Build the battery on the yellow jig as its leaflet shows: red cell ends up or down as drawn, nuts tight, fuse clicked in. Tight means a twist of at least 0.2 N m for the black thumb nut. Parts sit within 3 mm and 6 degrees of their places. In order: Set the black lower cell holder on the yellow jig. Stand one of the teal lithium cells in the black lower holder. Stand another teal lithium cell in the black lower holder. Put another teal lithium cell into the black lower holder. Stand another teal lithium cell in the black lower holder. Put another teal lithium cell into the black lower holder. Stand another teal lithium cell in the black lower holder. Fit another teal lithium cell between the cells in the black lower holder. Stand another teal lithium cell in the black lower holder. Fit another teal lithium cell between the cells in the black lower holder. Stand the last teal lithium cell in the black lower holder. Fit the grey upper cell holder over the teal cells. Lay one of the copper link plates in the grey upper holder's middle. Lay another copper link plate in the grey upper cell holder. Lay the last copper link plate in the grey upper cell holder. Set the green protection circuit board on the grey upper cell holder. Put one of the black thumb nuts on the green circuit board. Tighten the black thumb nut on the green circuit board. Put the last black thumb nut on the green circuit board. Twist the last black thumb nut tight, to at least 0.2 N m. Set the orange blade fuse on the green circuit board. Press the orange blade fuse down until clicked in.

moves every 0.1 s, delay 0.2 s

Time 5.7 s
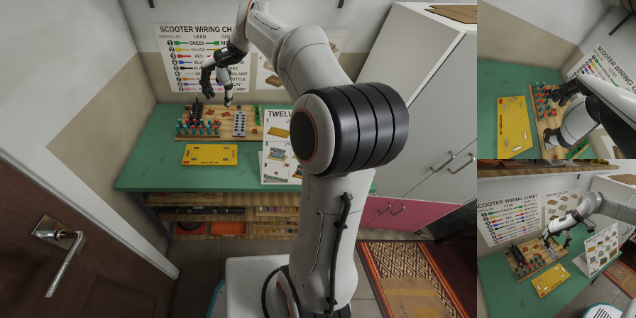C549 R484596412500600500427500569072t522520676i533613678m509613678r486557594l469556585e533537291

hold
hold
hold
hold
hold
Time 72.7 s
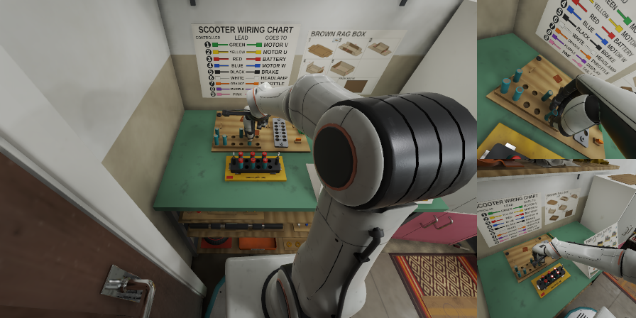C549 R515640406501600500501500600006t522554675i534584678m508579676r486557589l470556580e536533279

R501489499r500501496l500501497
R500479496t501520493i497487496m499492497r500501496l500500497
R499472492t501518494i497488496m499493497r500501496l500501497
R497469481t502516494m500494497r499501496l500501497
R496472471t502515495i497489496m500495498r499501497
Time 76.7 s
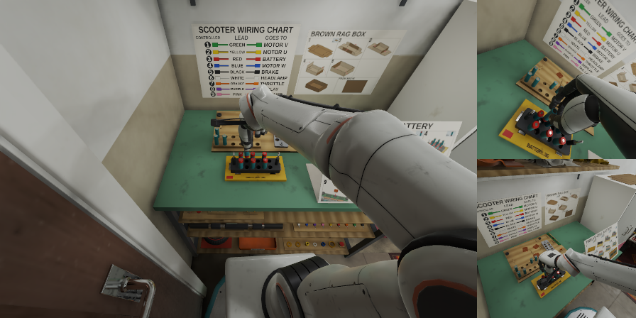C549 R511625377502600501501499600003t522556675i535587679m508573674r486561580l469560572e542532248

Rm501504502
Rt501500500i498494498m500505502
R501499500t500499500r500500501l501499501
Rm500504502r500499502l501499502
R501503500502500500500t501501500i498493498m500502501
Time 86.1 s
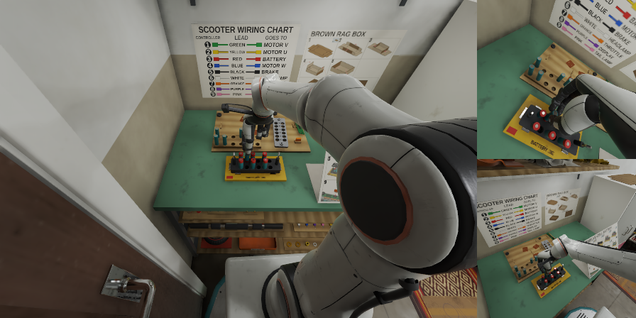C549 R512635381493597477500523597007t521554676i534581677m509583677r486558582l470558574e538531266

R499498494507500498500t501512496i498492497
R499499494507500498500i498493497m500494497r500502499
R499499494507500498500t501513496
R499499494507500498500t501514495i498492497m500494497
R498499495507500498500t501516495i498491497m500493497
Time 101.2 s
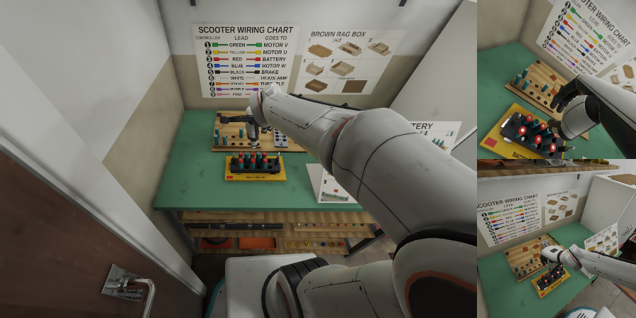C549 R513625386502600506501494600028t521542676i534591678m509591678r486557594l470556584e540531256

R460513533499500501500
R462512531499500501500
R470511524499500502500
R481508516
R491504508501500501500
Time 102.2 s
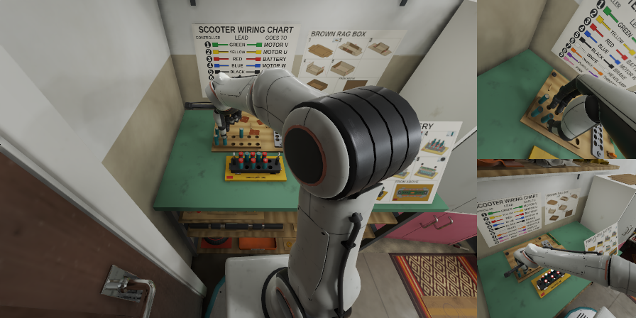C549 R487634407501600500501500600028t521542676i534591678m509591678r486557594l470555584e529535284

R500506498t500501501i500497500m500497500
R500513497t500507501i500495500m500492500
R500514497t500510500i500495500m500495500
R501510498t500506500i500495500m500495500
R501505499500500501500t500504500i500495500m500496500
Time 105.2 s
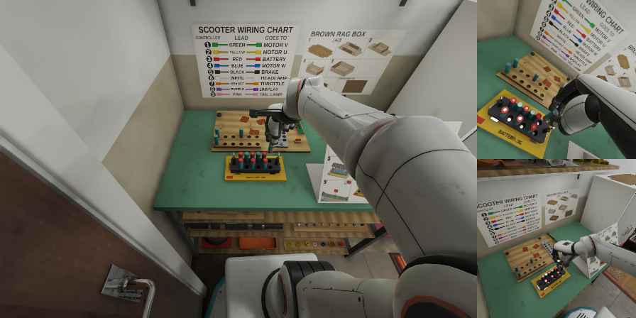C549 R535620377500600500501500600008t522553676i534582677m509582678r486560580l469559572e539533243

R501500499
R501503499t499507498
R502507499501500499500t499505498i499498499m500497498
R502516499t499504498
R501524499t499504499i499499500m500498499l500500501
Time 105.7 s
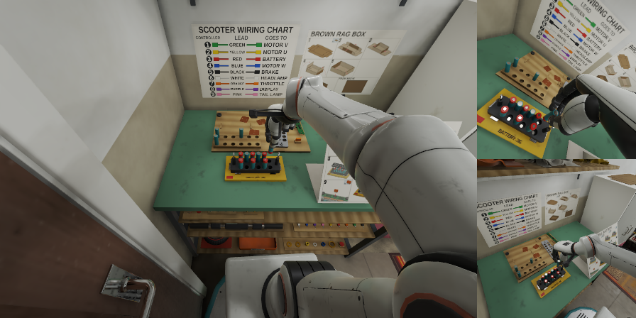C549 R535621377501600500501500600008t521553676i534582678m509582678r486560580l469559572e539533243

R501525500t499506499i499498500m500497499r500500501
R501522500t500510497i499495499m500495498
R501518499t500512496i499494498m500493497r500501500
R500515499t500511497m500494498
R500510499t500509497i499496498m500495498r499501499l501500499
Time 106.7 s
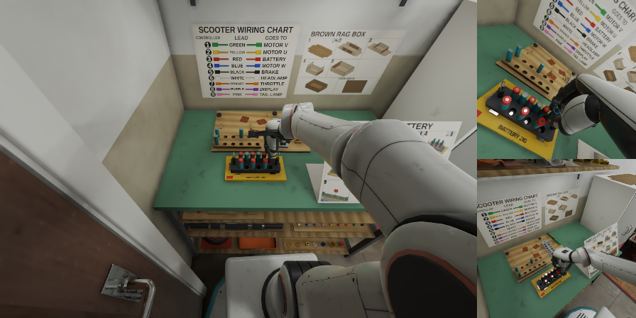C549 R535637377501600501501499600007t520554676i534584678m509580676r485561580l469559572e539532249

Rt502509497i498492497
R501500499t502511497i498491497m500497499
R500499499t502512496i498490497
R500497499501500501500t502513496m500496499
R501494499502500502500
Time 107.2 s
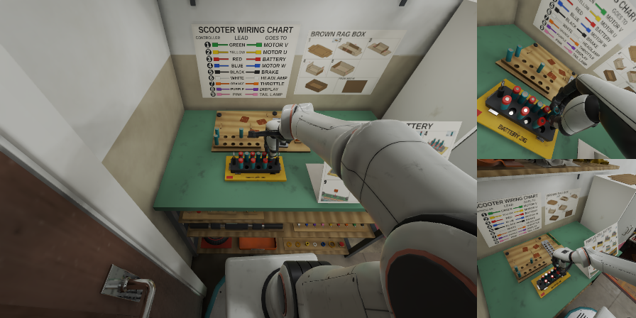C549 R535637377501600501501499600007t520554676i534584678m509580677r486561579l469559572e539532248

R502494498503500503500t503513496
R501496498504500505500t503512497m500497499
R501497498504500506500t503510497i498492498m500498499
R502497499504500505500t502509497i498493498
R502498499504500504500t502508498m500499500
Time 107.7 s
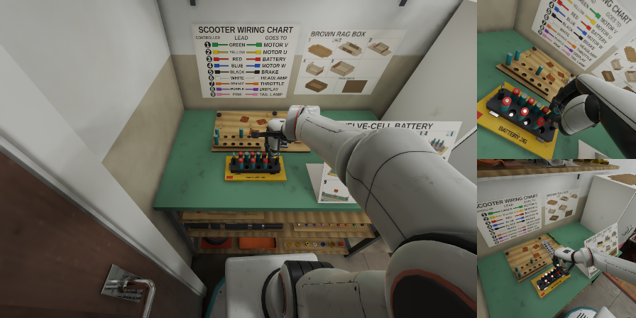C549 R535635377496600506501494600007t521554676i534584678m509579677r486561579l469559572e538532244

R502499499t502506498i499494498
R501499499501500501500t502505499m500501500
Rt502505499
Rt502504499i499495498
Rl500500501
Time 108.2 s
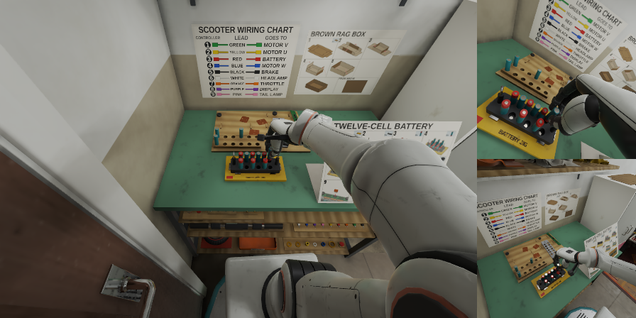C549 R536634377491599511501489599008t521553676i534584678m509580677r486561579l469559572e537533243

Rt502502500i499496499m500501501r500500501
Rt502503499i498494499r500499502l501499502
R501501500t502505498i498494498
R501503500t502505499i499496499l501500501
R501505499t502504499r500500501l501500501
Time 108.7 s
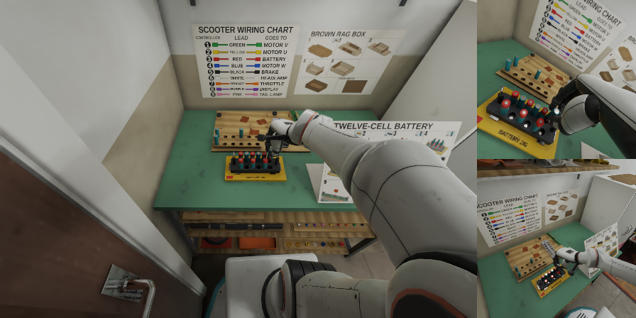C549 R536634377491599511501489599010t521552677i534583678m509581678r486560581l469558573e537533243

R501507499t502506498i499496498m500499499
R501507500t501505498i499495498
R500507500t501504499m500500499
R500507500t501507498i499494498m500499499
R500506500t502511497i499492498m500497499r500500499l500501499
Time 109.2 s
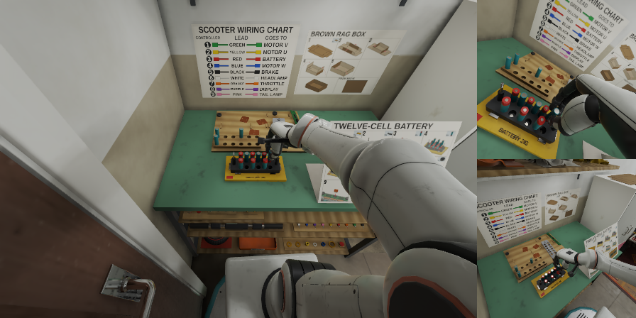C549 R536638377491599510501490599009t522552676i534584678m509581677r486560582l469558575e537532245

R500504499t502512496r500501498
Rm500497499r500501497l500501498
Rt502511497i498492497
Rt502509497
Rt502508498m500498500
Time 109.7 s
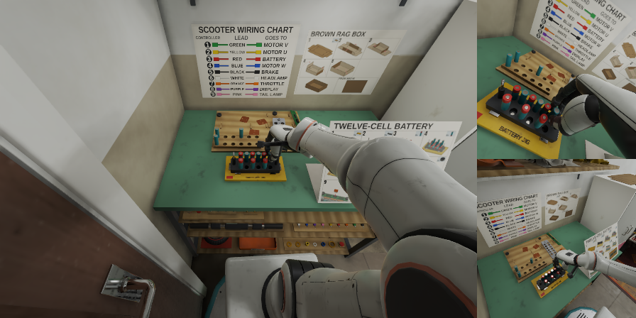C549 R536640376491599511501489599007t521553676i534584678m509580677r486561580l469559573e537532246

Rt501506498i499494498m500499500
Rt500502500i500498500
Rt500500499i500501500m500501500
Rt500499500i500502500m500502500
Rt500499500i500502500m500503500
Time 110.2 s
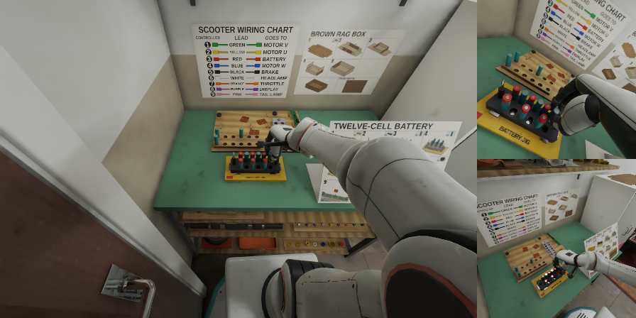C549 R536640376491599511501489599009t521552676i535584678m509580677r486561580l469559572e537532246

Rt500498500i500502500m500503500
Rt500494500i500505500m500506500r500499502l500499502
Rt500492500i499506500m500507500r500500505
Ri499504500r500498505l501497507
Ri499501500m500503501r500495506l501499504
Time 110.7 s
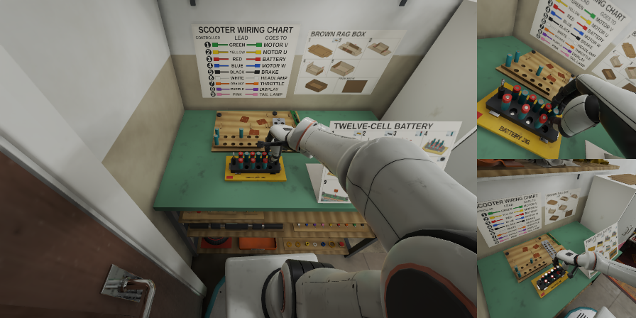C549 R536640376491599511501489599019t521547676i535589678m509586677r486560581l468559573e537532246

R501499500r500497506l502497505
R501493500r500498505l501498504
R500484500l501498504
R499473502r500500503
R497468505l500501502
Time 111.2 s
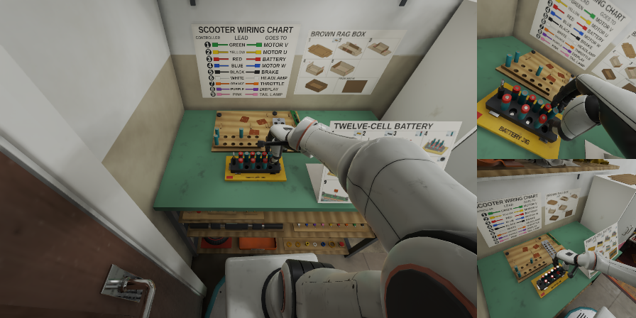C549 R536638377491599511501489599027t521543676i533591678m509591678r486556590l470555581e537533244

R490473514499500499500r500501502
R483484523498500498500l500501501
R477497533497500498500
R473505538497500498500
R471508540497499498500
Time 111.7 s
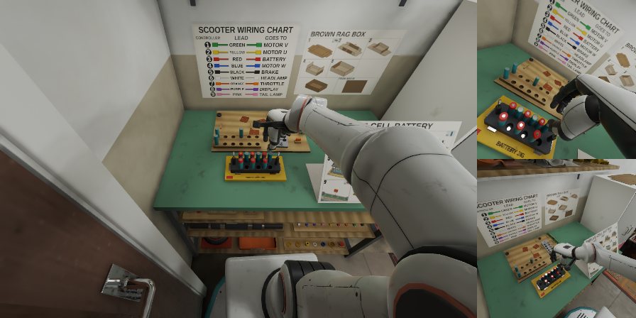C549 R531626384493599509501491600027t521542676i533591678m509591678r486557593l470555584e539532250

R471507539498499497500
R470507540499500497500
R471508539499500498500
R473508536499500499500
R476508532499500499500
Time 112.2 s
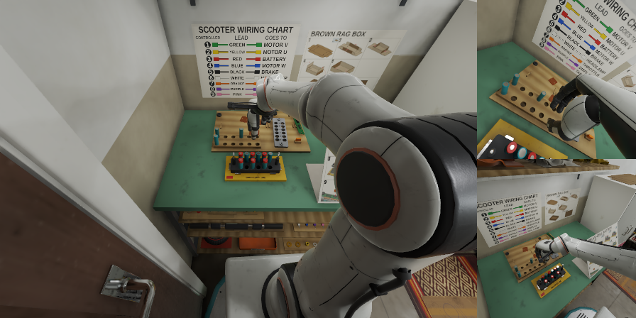C549 R515630405498600502500498600027t521542676i533591678m509591678r486557593l470555584e536533277

R484506522500500499500
R490505513
R496502505501500500500
R500500501
hold
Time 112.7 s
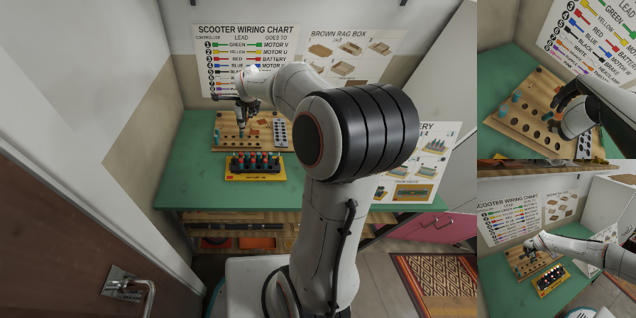C549 R506634418501600499501501600027t521542676i533591678m509591678r486557593l470555584e532537290

hold
hold
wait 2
R501498498
hold
hold
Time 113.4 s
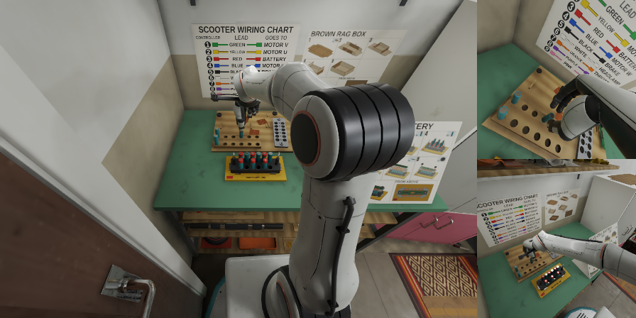C549 R506634418501600500500500600027t521542676i533591678m509591678r486557593l470555584e532536290

hold
R501506499t500501501i500497500m500497500
R501513499t500507501i500495500m500495500
R501515499t500509500i500494500m500494500
R501511499t500506500i500494500m500494500
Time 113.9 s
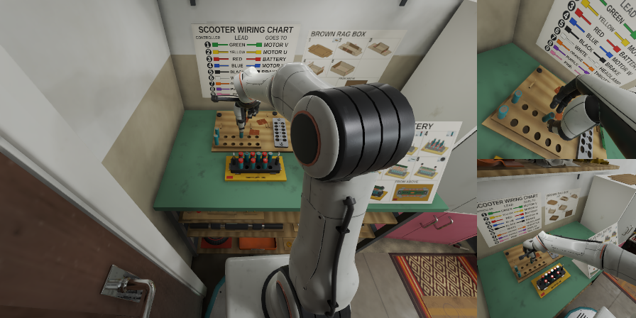C549 R506637418501600499500501600023t521544677i533589678m509588678r486557593l470555584e532537290

R501505499t500501500i500497500m500499500
Rt501508497i500496498m500496498r500500499l501500499
Rt502518494i499492497m500492496r500500496l501501497
Rt503523492i498489496m499489495l501501496
Rt502522492i498488496r500500496l501501496
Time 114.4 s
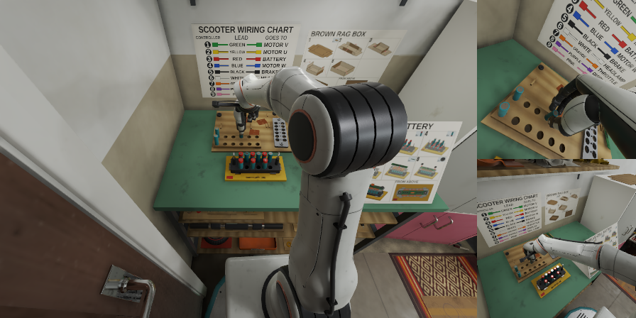C549 R506640418501600500500500600008t521553676i534583678m509582677r486557592l470556583e532537291

Rr500500496l501501497
R501494499t502520493r500500496l500501497
R501487498t502518494i497488496r500501496l500500497
R501475495t502517494m500493497r499501496l500501497
R501468489t501516494i497489496r499501496l500501497
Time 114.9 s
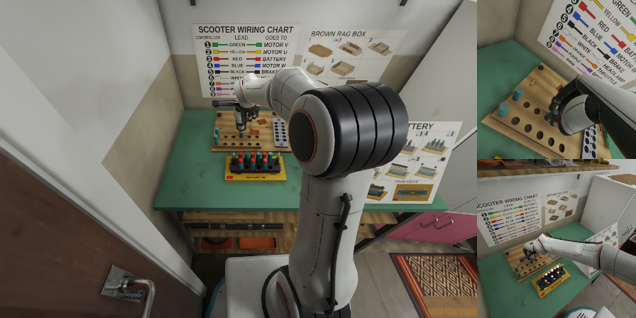C549 R506638418501600500501500600006t521555675i534583678m508581677r487557585l470557577e532537290

R503469476t501514495m500494497r499501497l500501497
R505475463i498490497m500494498r500502497l500501497
R506480452t501513496m500495498
R506484447r500502499
R506488444r499502499
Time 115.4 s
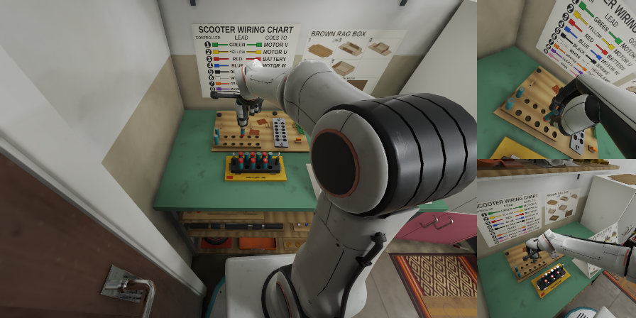C549 R508624404500600501501499600007t521554676i534583678m508581677r486559580l469559572e536532273

R506490444t501512496i498491497m501496498
R506494447t501511496i498492497
R506498452t501510497
R505503464
R503504477t501511496
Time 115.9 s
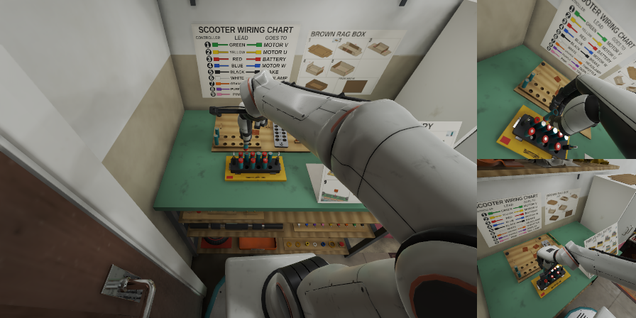C549 R510619375500600502501498600007t521554676i534583678m509581677r485561579l469559572e544533244

R501503489
hold
Rt501514496i498491497m500495498
R501500500t502516495i498490496m500494497
hold
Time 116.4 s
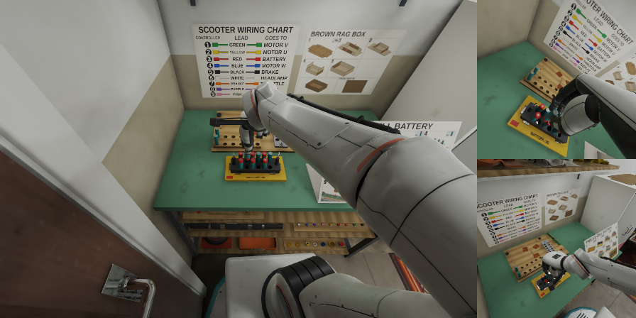C549 R511620369501600500501500600007t521553675i534583678m509581677r485561579l469559572e545534239

R500501500500499500500
R499503500500497500500t501515495
R500508499501495499500
R500513499501495499500
R500517499
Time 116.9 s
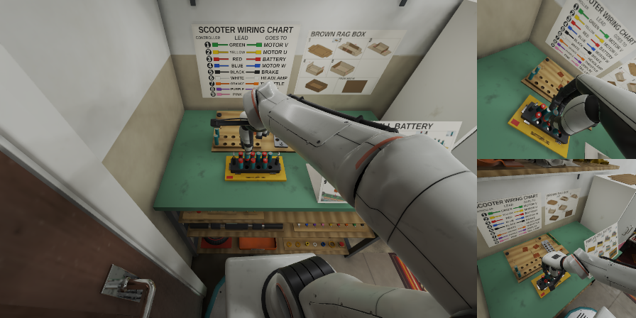C549 R511622369501600500496500600007t521554676i534583677m509581677r485561579l469559572e545534239

R500519500
R501515500
R501510499
hold
R500501500
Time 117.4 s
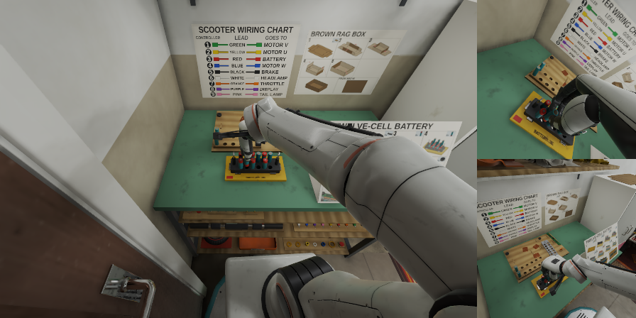C549 R511631369502600501494500600007t521554676i534583677m509581677r485561579l469559572e544533242

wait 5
R501500500
hold
hold
hold
R500501500
R500502500
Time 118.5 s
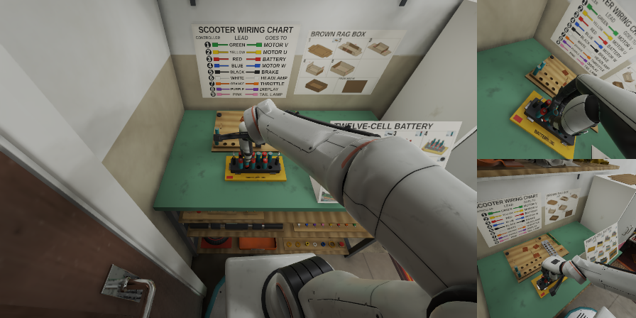C549 R511631369502600501494499600007t521554676i534583677m509581677r485561579l469559572e544533242

R501504500
R501506500
R501509500
R501509500t502515495m499494498
R500507500
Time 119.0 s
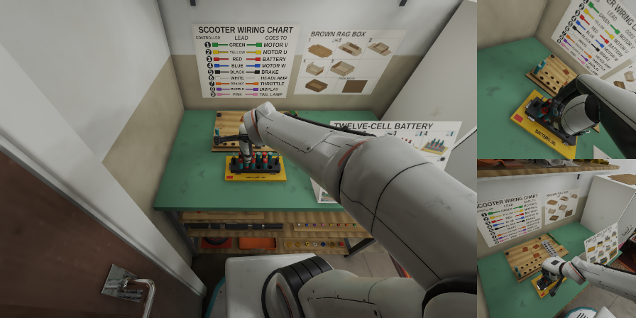C549 R511634369502600500494500600007t521554676i534583677m509581677r485561579l469559572e544533243

R500505500
hold
hold
hold
hold
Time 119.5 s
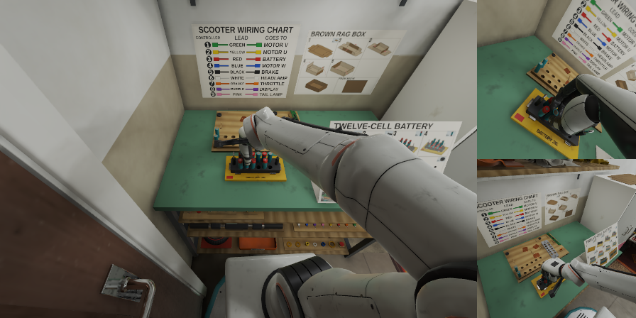C549 R511637369502600501494499600007t521554676i534583677m508580677r485561579l469559572e543533244

hold
Rt502514496m500495498
Rt501507498i499495499m500498499
Rt500500499i500500501m500499500
Rt500499500i500501500m500501500
Rt500499500i500501499m500502500
Rt500499500i500502499m500503500
Rt500498500i500503500m500504500
Rt500492500i499508500m500509500r500500504l501498505
